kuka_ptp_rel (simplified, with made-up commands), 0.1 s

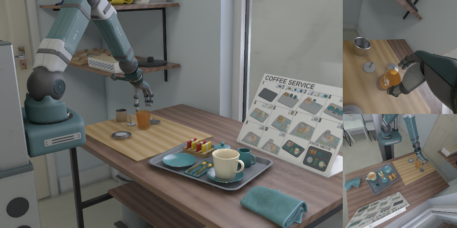R joints -27 33 113 -3 0, 550 270 113, 0 0 -100, 89 46 0, 72, tips 15 4 124, 21 90 126, 4 90 125. Torso joints 623. Base. Camera -287 -1201 586, 53 79 -29, 83 -56 -2

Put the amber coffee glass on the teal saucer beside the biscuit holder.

; hold
